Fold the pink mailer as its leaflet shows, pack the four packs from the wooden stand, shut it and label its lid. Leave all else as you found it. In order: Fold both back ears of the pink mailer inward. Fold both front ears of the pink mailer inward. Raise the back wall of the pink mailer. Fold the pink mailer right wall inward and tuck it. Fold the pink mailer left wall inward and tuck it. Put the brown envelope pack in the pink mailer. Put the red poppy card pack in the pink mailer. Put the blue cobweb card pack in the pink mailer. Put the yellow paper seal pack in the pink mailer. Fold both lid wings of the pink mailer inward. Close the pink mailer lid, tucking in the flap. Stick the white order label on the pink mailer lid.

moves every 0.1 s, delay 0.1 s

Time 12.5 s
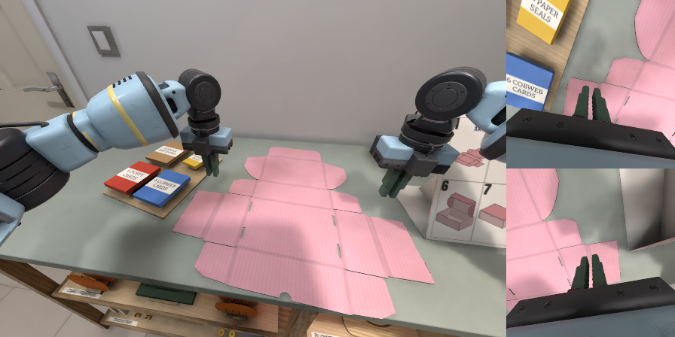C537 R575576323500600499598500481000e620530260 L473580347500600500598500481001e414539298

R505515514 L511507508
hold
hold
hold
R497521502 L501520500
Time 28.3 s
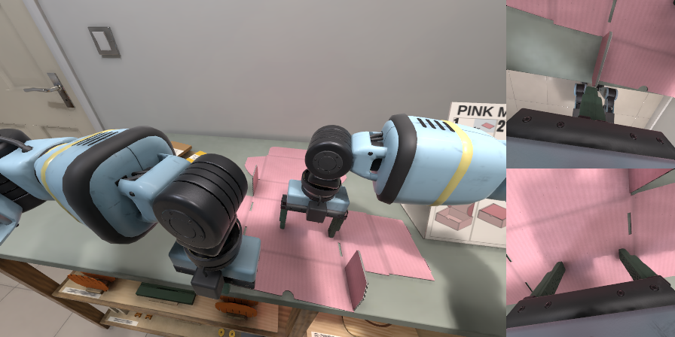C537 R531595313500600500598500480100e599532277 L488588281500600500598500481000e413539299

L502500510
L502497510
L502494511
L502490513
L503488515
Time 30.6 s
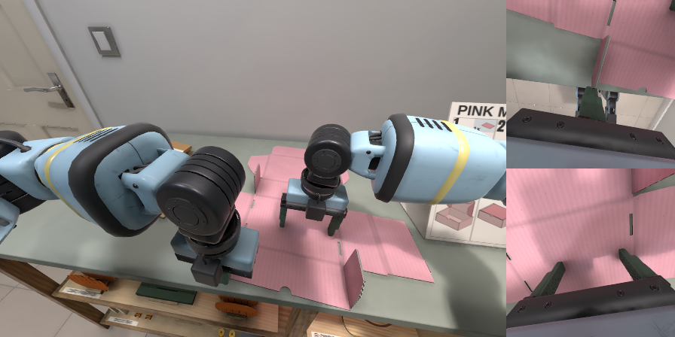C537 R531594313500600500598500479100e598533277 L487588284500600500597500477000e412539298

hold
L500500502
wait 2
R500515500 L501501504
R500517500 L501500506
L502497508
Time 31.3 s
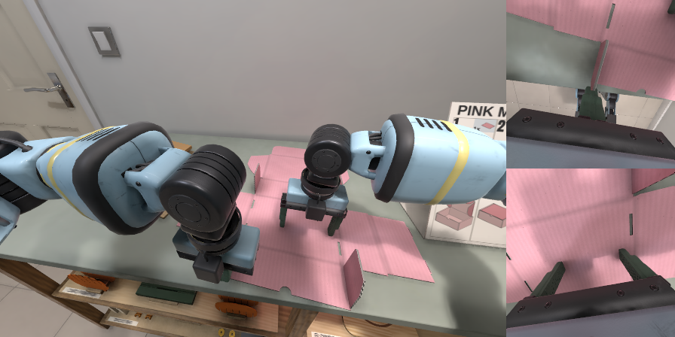C537 R531595314500600500598500479100e598533277 L487588285500600500597500477000e412540299

L502494510
L503491512
L503489514
L504488517
L505489520
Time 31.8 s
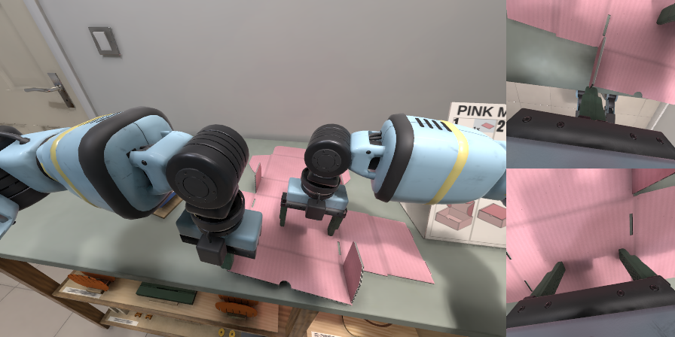C537 R531594314500600501597500477100e598533277 L488583289499600499597500477000e413538299

L505491522
R500517498 L506493525
L506497527
L506501527
L506505526e505499501
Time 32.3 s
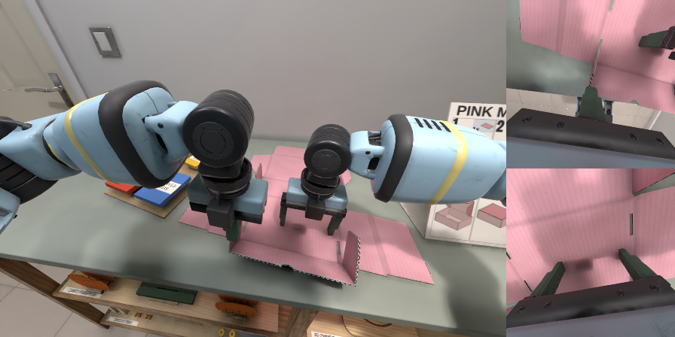C537 R531595314501600501597500477100e598533277 L491577299500600499597500477000e415535299

L505509525
L505512522
L503514517
L502515512
L501514507
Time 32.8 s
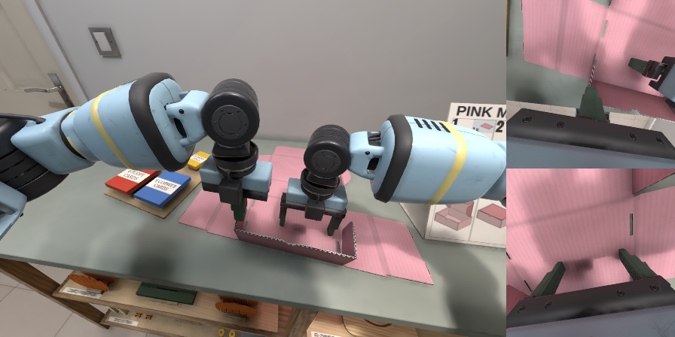C537 R531595314501600501597500477100e598533277 L493576309500600501597500477000e418534300

L500513503
L499513501
hold
hold
L499498500
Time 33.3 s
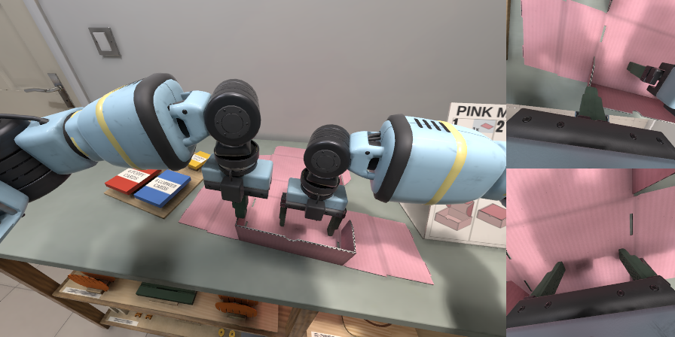C537 R531595314501600501597500477100e598533277 L493577310501600502597500477000e418534300

R500512498 L501484502498501501517
R500488498 L512481507499500500500
R502461500499499501484e500480496 L524487510499500500540
R507450508501500501500e502473493 L532494511499500500528
R512460514502500500463e502480494 L535499512500500500536
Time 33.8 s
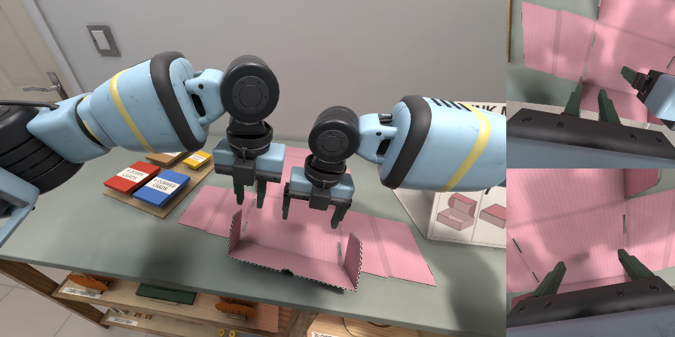C537 R532584314500600500597500478089e598529275 L500570312500600500597500477037e424531299

R517476521503500499500e502490496 L533505512
R518483527504500500464 L529512509500501500526
R518484529503500499500 L521521504e522504501
R518484530503501498471 L513525500501502503521e514505500
R519488531503501499500 L507528498
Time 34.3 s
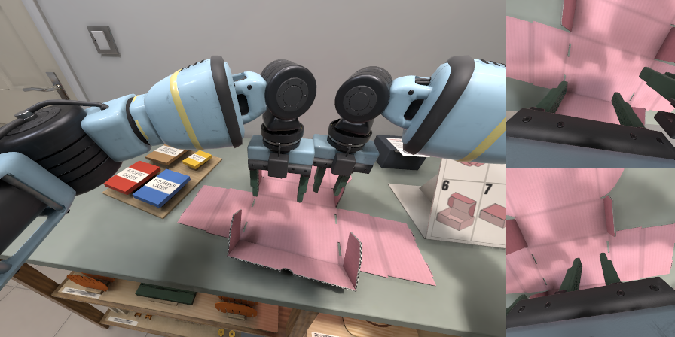C537 R542573326499600507598503479027e601524273 L513574318503600499597497478090e437531300

R524496532504501502489 L502525502
R526502535506500507500 L502515502
R527504537507499510492
R527506537508499511500
R524505535508499510500 L499500500
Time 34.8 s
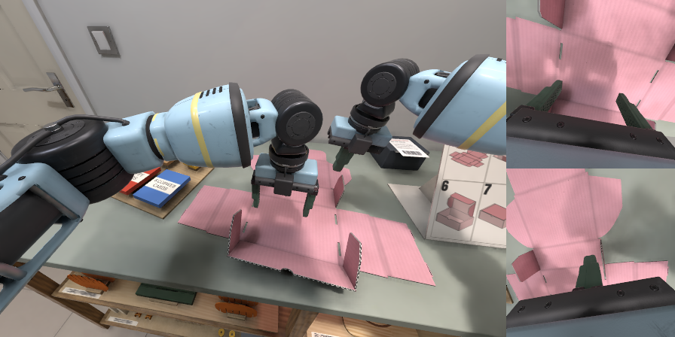C537 R555572345488598516597515480000e603528273 L515582318500600500597500477101e440535301

R516504522505499506500
R506502508
hold
hold
hold
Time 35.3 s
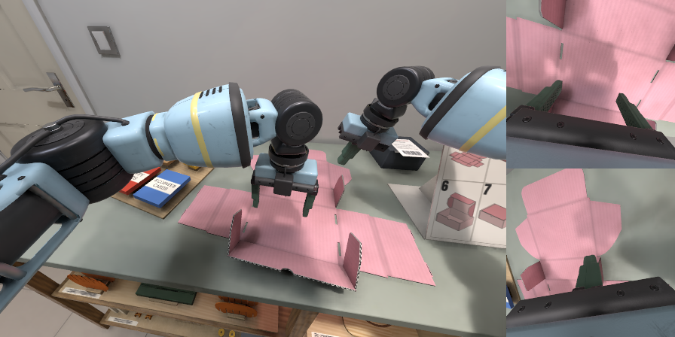C537 R560574353481596521596523482000e605532273 L515582318500600500597500477101e441535301

hold
L500500499
hold
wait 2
R500513499500501501500e504503498 L500511500
R500527498e505509499 L500522501500501500500
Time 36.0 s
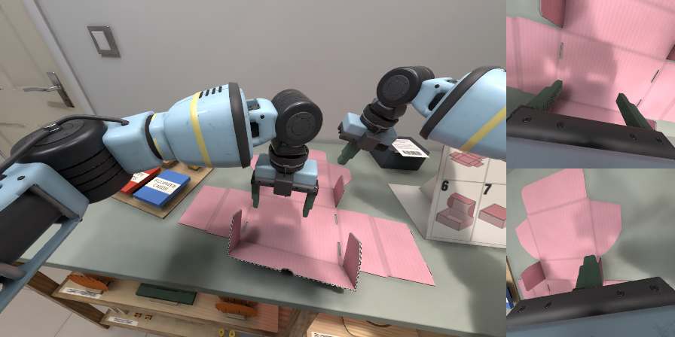C537 R560574353481596522596523482000e605532273 L515582318500600500597500477101e440535301

R501533498500502500500e506512498 L500527501500502500500
R501530498 L500525501500502500500
R500519496 L500521501
R499506495 L501516500
R499500495 L500512500
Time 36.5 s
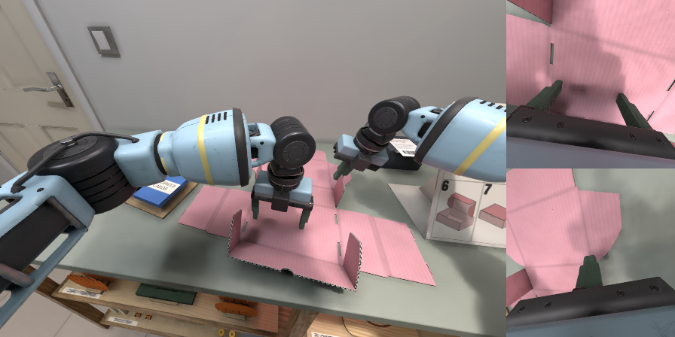C537 R560587351481596522595524480000e608537271 L515594318500600500597500475101e440542301

R499500495 L500515500
R499501495 L500516500
R498500495
R498498494499501498500
R497496492499501496500
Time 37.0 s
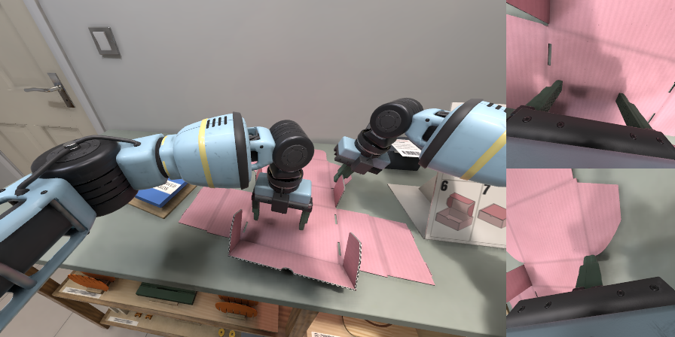C537 R560587349481595523595524480000e610537270 L515595319500600500597500475100e440543302

R496494490499501494500
R496492488498501493500
R495490485498501492500
R494490482497501491500
R493493479497501491500
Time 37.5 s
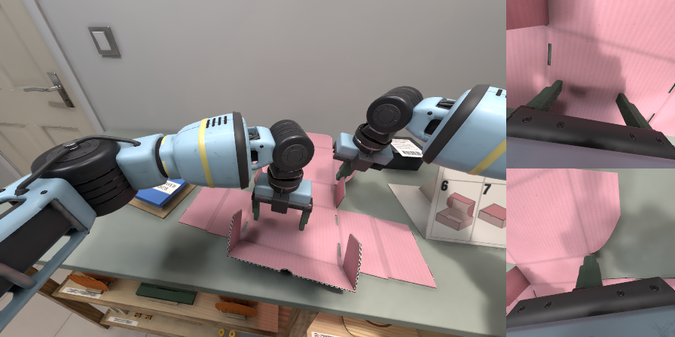C537 R559581345492597525596514477000e610532270 L515595318500600500596500474100e440543302

R493496478497501491500
R493499477498501493500e500489497
R493502477e504493495
R495506477499500498500e507498494
R495509479499500499500e507498494
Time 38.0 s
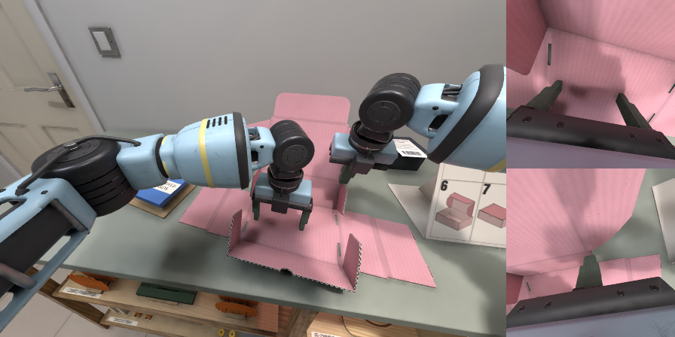C537 R556575334505597525597501475000e610525268 L515595319501600500596500474100e440543302

R496511483499500499500e506502496
R497512487499500500500e505503497
R499512491499500500500
R500512495
hold
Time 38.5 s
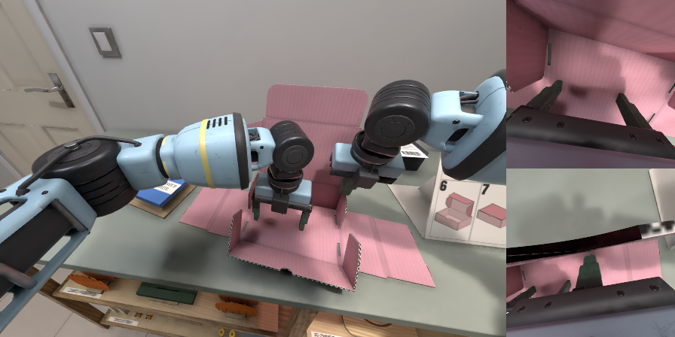C537 R553576326507596528597501475000e613525266 L515595319501600501596500474100e440543302

hold
hold
L500487500
L499459500e502477499
L497441499501501500500e498465497
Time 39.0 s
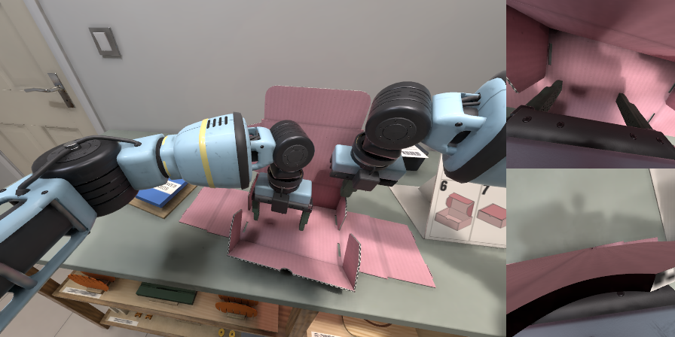C537 R553576325506596527597501475000e613524265 L515593318500600500597500474101e440542302

L494445496500506500504
L491465496501517501500
L488487494501528502500
L485496493502533502500
L483499493502533502500
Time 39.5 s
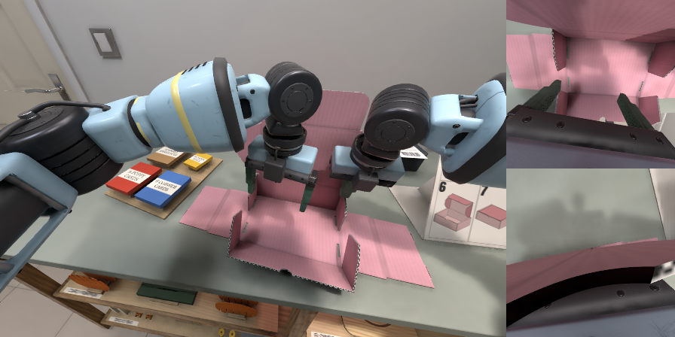C537 R553577325506596527597501475000e613525266 L511572316499600502588502452105e437531301

L482500492502533502500
Re500505501 L483500491501534502504e480500499
L483500491501534502500e479493497
L483500491502534502500e477487495
L483499492502534501500
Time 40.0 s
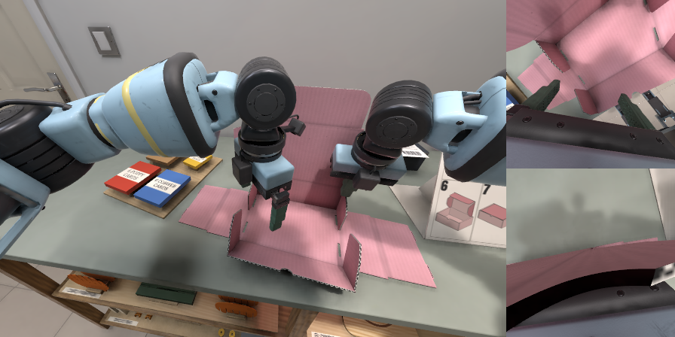C537 R553576324506596527597500475000e613524265 L501570311499600506541506409109e427530300

L482500492501534502500
L483500492502533502500
L485500492502531502500
L491500495501519501500
L497501499500507501500
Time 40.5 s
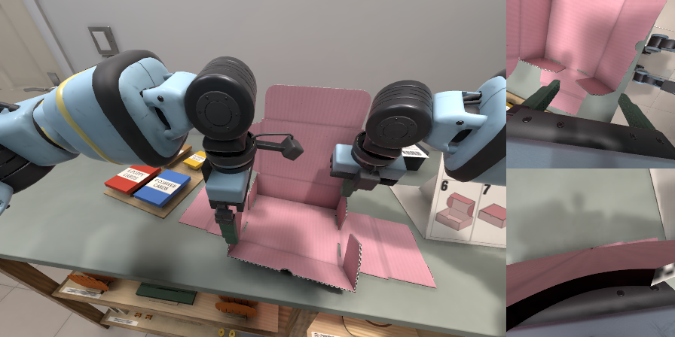C537 R553576325507596527597500475000e613524265 L492569306503599511480511403109e416530298

hold
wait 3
L500501502
hold
hold
L501501502
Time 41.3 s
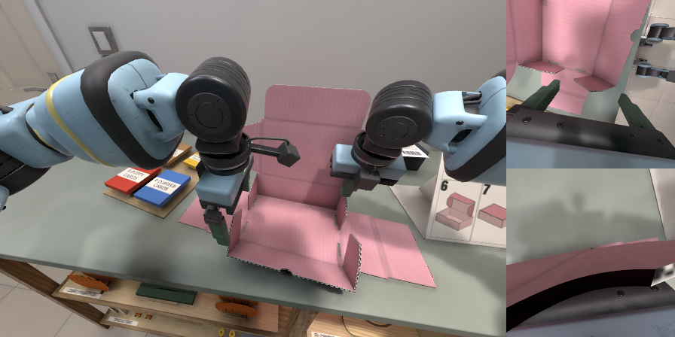C537 R553576325506596527597500475000e613524265 L491569305503599511474511404109e415530298

hold
hold
L502513507
L503523514499501500500e501511502
L504519516e500506501
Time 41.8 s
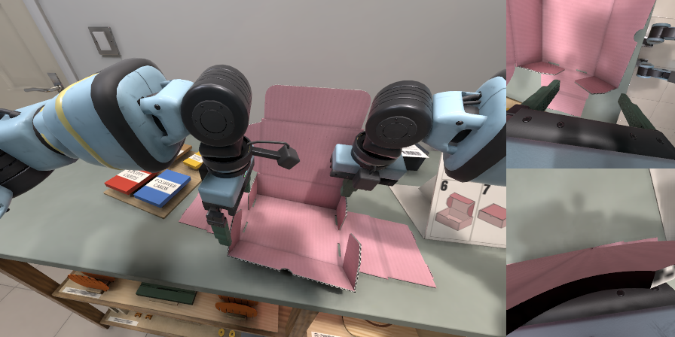C537 R553576325506596527597501475000e613524265 L492573307502599510474511404109e415531298

L504506516e503501501
L506498519
L507496523501500500489
L508499525
L507503523501500499480
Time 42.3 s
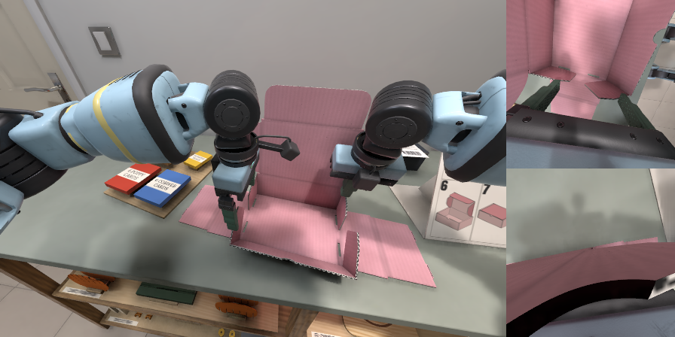C537 R553576325506596527597500475000e613524266 L494574317502600510473510404101e418532299

L505507518
L504509515501500500500
L504511513500500500500
L503513512498500501500
L502515508495500502500
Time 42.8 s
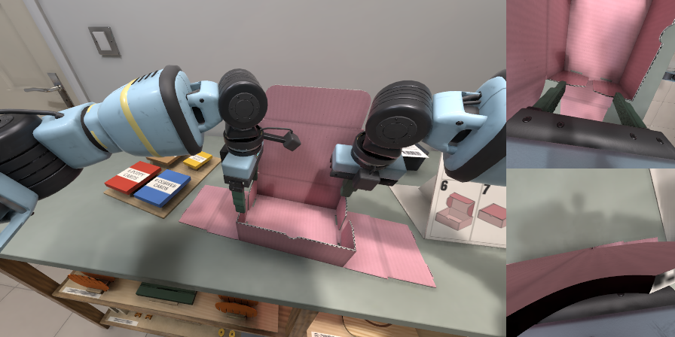C537 R553576325506596527597501475000e613524266 L496576324503600508473508404088e422534300

L501517504493500502500
L501515501
R502508502
R501500499500501499500
R502491496
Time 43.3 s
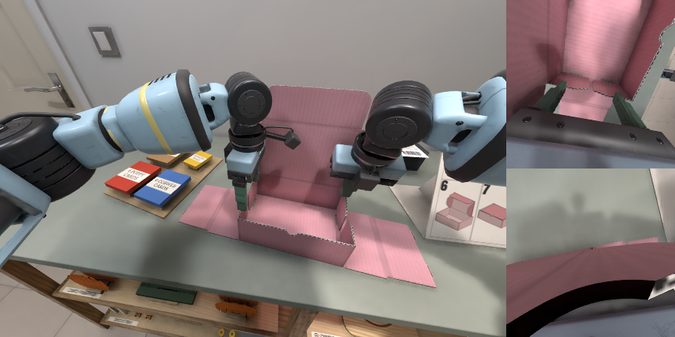C537 R553576324507596527597500475000e613524266 L497577326500600500473500404087e425535301

R506483494499501500500 L500513500
R513482491498501501500
R525495484495500502500
R538509477492500502500
R544516474491500502500e530511470
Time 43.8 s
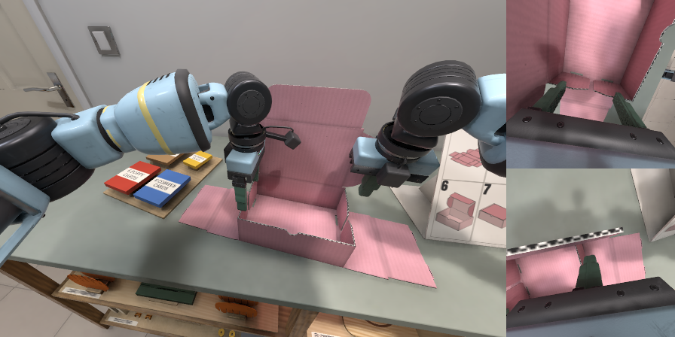C537 R561571318506597522596500474000e618523260 L497577326501600501473501404087e425535301

R544516473491500502500e529511467
R543515473491500502500e526512467
R543515473491500502500
R543515474491500502500
R540514475492500502500
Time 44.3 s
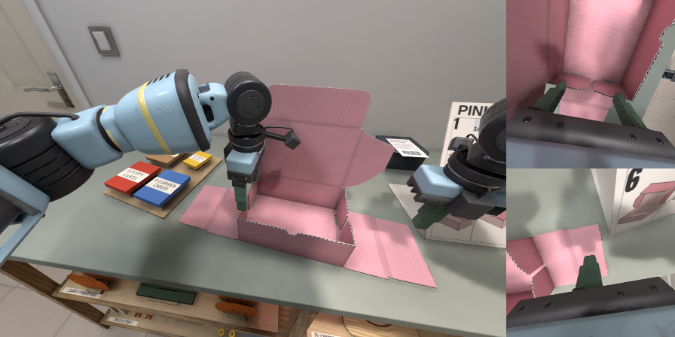C537 R585579303502600506596500474000e633530243 L497577326501600501473501404087e425535301

R525509485495500501500
R509504495
R500501501499500500500
hold
R500503501
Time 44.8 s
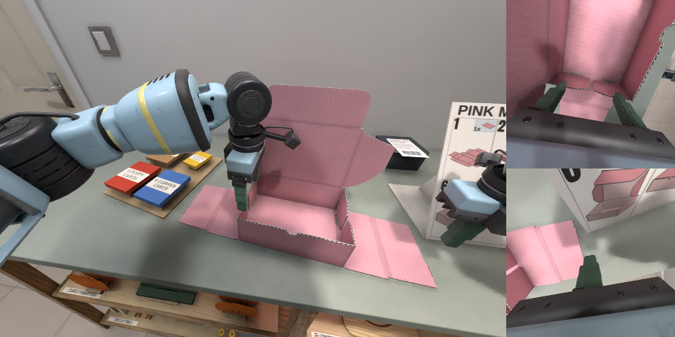C537 R594582297500600500597500474000e637534234 L497577326501600501473501404087e425535301

R500520502
R499535503e500508502
R500530502500500499500
R500516501500500498500
R499510501499500498500
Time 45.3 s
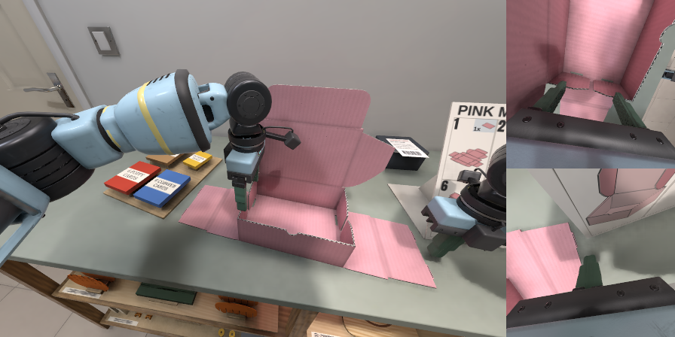C537 R593593297501600500597499474000e637536235 L497577326501600501473501404087e425535301

R498508501499500498500
R496505502
R494502503
R491502504500500500500
R491501504
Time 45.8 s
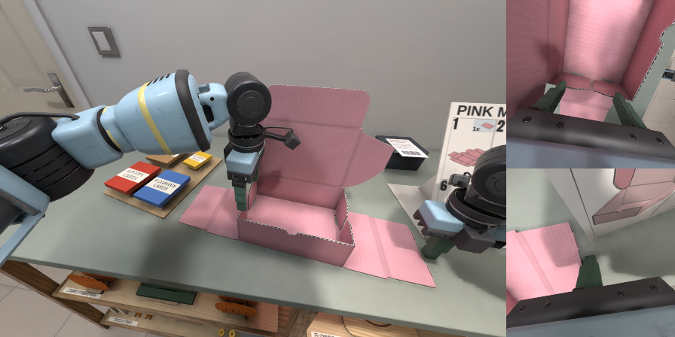C537 R592595298503600499596497474000e636537237 L497577326501600501473501404087e425535301

R494498502
R497493501
R495487502
R494483502
R491480503
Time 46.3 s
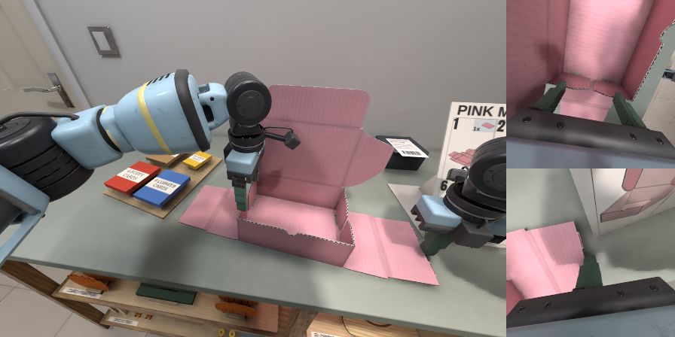C537 R590591299504600499596496473000e635536239 L497577326500600501473501404087e425535301

R488480504 L500513499499500500500
R485481505
R484483505e494488508
R489490504
R494497502
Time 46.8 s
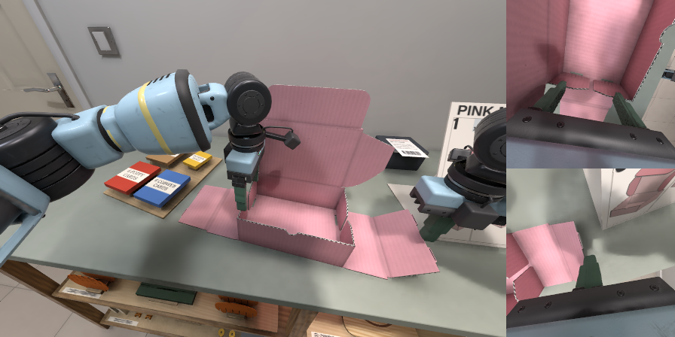C537 R585581300504600499596496473000e633531242 L497577326501600500473501404087e425535301

hold
hold
R511503498502499507500
R523507494503499512500
R526519494504500515500
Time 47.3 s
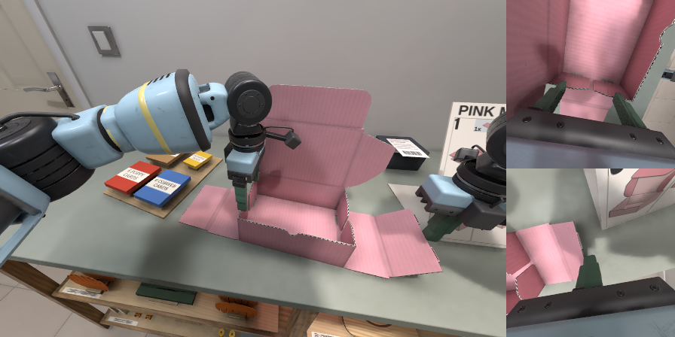C537 R588582299498600501596502474000e635531240 L497577326501600500473501404087e425535301

R518530496504500515500
R508530499504500513500
R498521502504500512500
R489510504503500512500
R485500505503500513514
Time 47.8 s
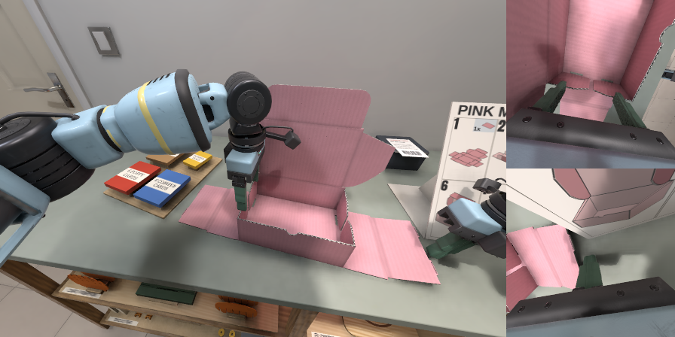C537 R592594298472596507592529475000e641541225 L497577326501600500473500404087e425535301

R485487505504500513500
R487475505504500513534
R481469506503499513500
R479468507503499512531e500494502
R475470509503500511500e499493506 L499513500
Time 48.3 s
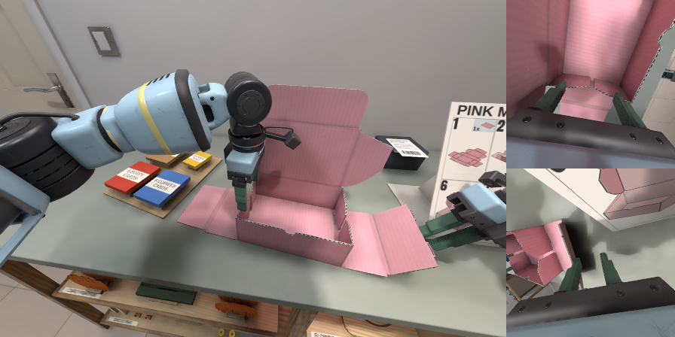C537 R584583300451586513583551478042e642541222 L497577326501600501473501404087e425535301

R471474512503500509528e497494512
R466480517505500505500e494494518
R462486521508500501500e493492521
R458493523511500498500
R456500525513500497500
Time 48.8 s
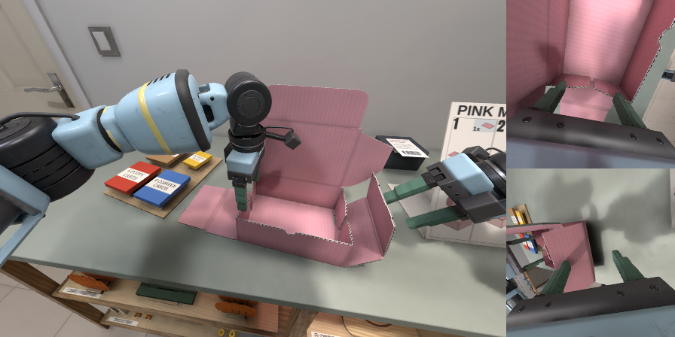C537 R567571308442579522578561484077e639537230 L497577326501600500473501404087e425535301

R459510525513501495500
R465517522511501492492
R475516513508502489500
R482512506505503488489
R484509502503504488500e484485521
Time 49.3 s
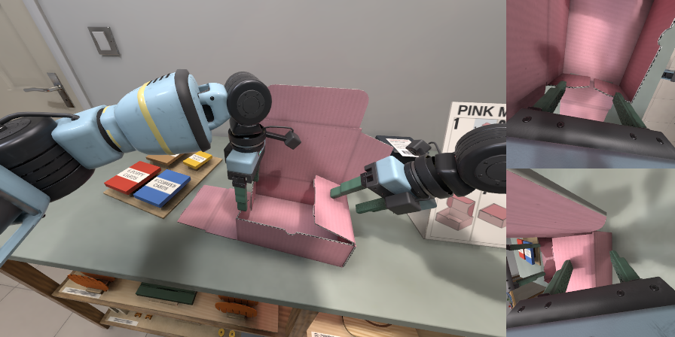C537 R549575317453580539585552494064e633535244 L497577326501600500473501404087e425535301

R485508501502504488500
R491505501
R498503501500501497500
hold
hold
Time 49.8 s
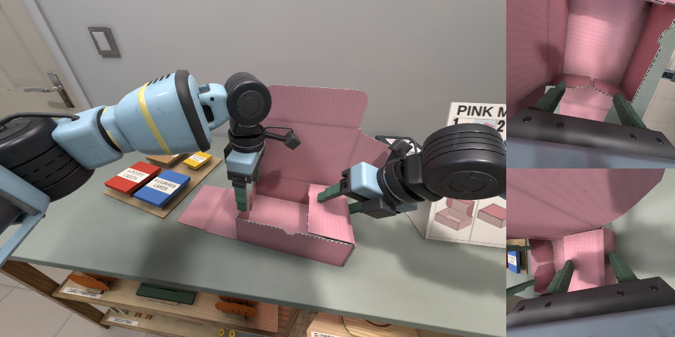C537 R544578317466584543591541492065e627530251 L497577326501600500473501404087e425535301

R499504503499503493494
R500507504498506486488
R499507506498507483500
R498507505499506484486
R501511504498505487500
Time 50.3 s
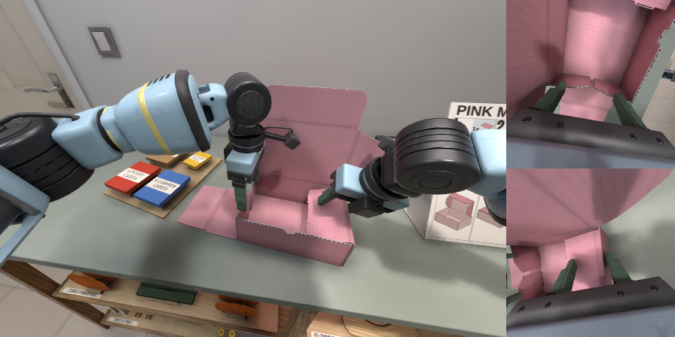C537 R545580318489590543596521483048e621526258 L497577326500600501473501404088e425535301

R501514500498504490485e484494513
R503517499497504492500e488497510
R501518499497503495490e491500508
R504516499497502496500
R504515499498501498500
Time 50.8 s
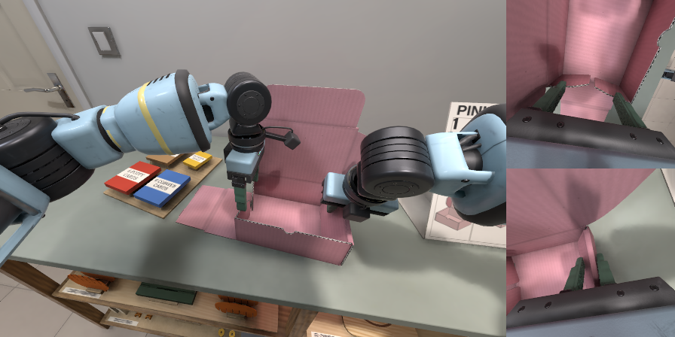C537 R548584318509591541597502474023e613521264 L497577326500600501473501404088e425535301

R505514499498501499500
R507516499
R507519499498500500490
R507522499498500499476
hold
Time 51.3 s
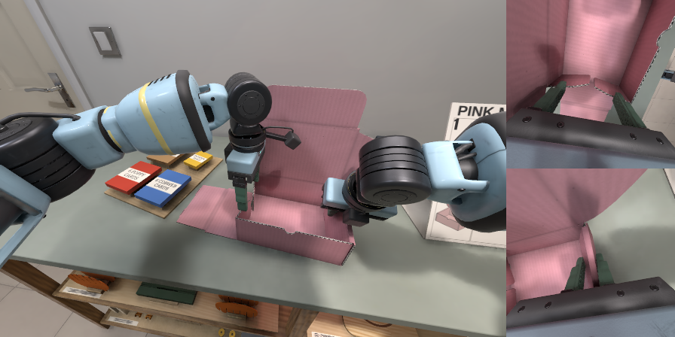C537 R549586318508590542597503474021e614522264 L497577326501600500473501404087e425535301

R506523499
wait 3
R507529499495501498507
R507535499
R507541500495501497507
R501495503501500500507 L501502503500500500500
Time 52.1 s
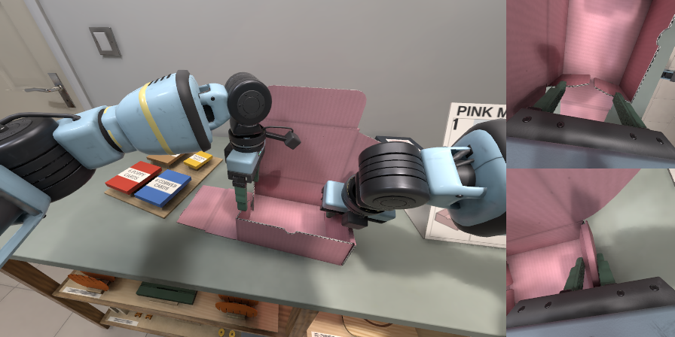C537 R549589317508591542597503474024e614525265 L497577326501600500473500404088e426535301

hold
R500487502501500500500
L501503501
R500493502501500501507
R500502501500500500507
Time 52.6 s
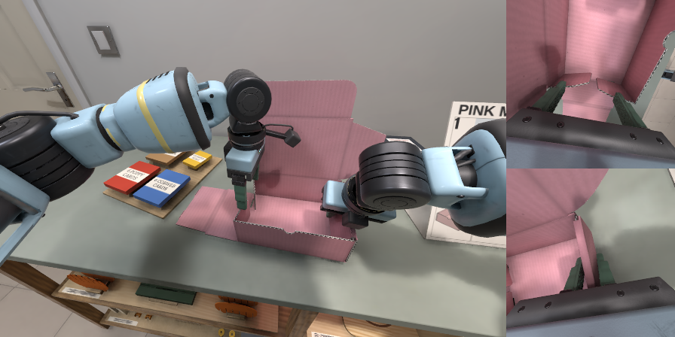C537 R549587317508590542597503475023e614524264 L497576326501600500473501404088e425535300

R500500501
hold
R500503500
R500507500
R500509500 L500505500
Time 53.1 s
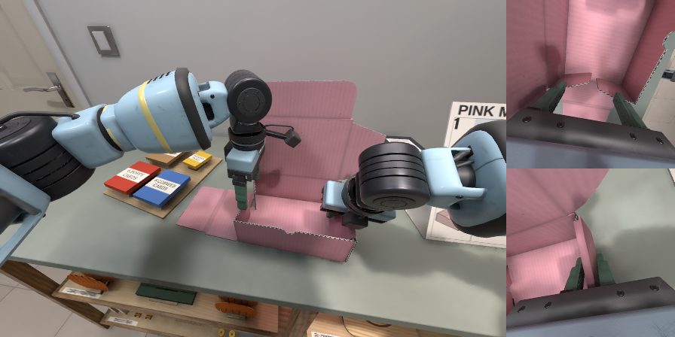C537 R549588317508590543597503475023e614524264 L497577326501600500473501404088e425535300

R500509501 L499507500
R499506501 L499509500
L499511500
L499512500
hold
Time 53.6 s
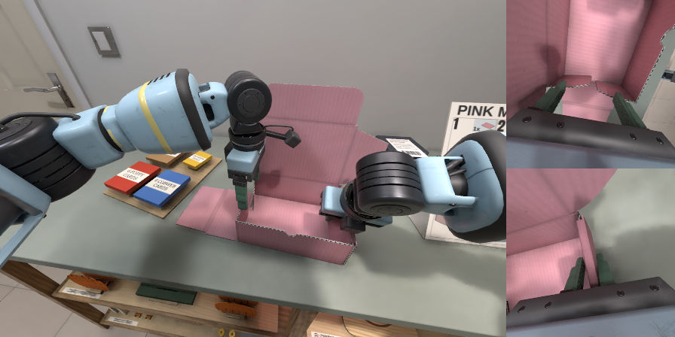C537 R549591317508590543597503475023e614526265 L497577326501600500473501404087e425535301

hold
R500502501498500499490
R501502501497499499514
R503501502497499498507
R503500502497499498494
R503499501e499494499
R505499501499500499494e500494498
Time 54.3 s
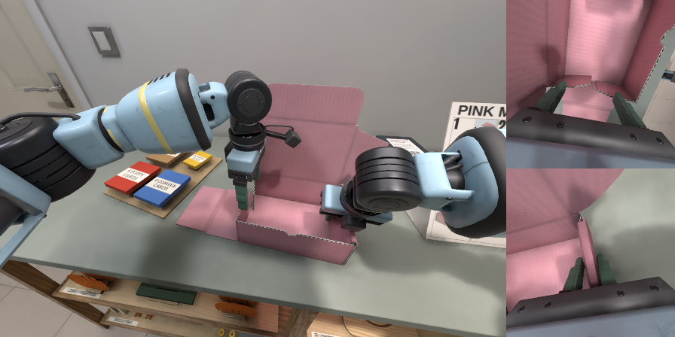C537 R549591318508591540597501476025e614526265 L497577326502600500473501404087e425535301

R506499500e501498498
R507499500500500499490
R507499500500501499490 L499512500
R505499501500500499493
R504499501
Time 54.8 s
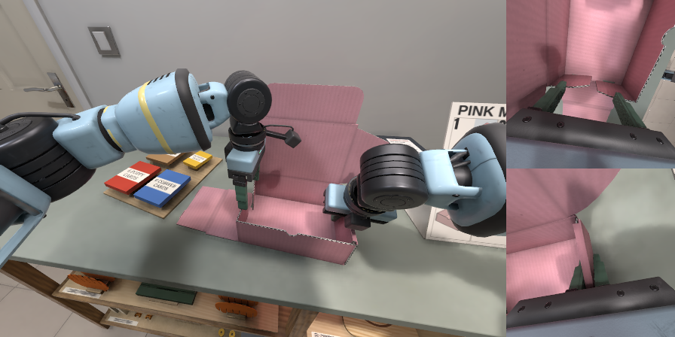C537 R551590317508592539597501477012e615525264 L497577326502600500473501404087e425535301

R503498501500500499495
R501498501500500500495
hold
R500499502
R499500502
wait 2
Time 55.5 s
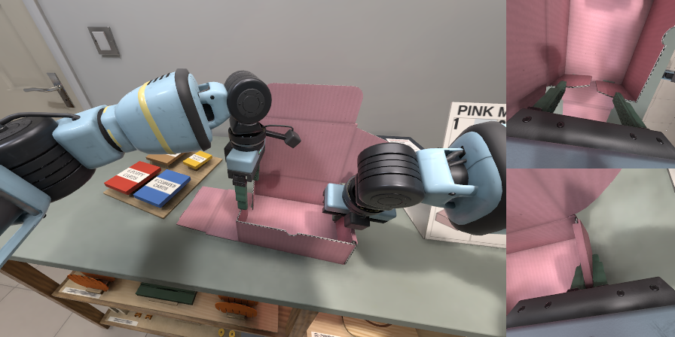C537 R551590317510592539597499477009e614524264 L497577326501600501473501404087e425535301

hold
R499499502501501501507
R499501502
R498506502
R498512502
R498514502
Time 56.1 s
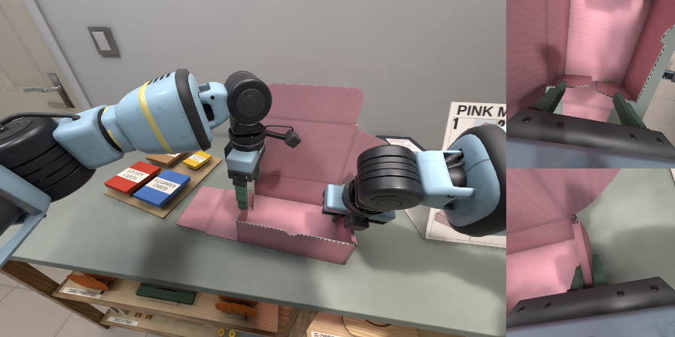C537 R551591318510591539597500476009e614525265 L497577326501600501473501404087e425535301

R498517501
R498518501499500501500
R498520501
R498519501
R498518502500500500507
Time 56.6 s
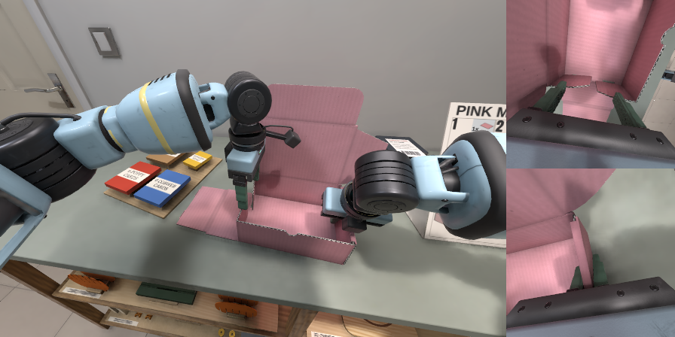C537 R551593318510592539597500476010e614527265 L497577327501600500473501404087e425535301

hold
hold
R498517502
hold
hold
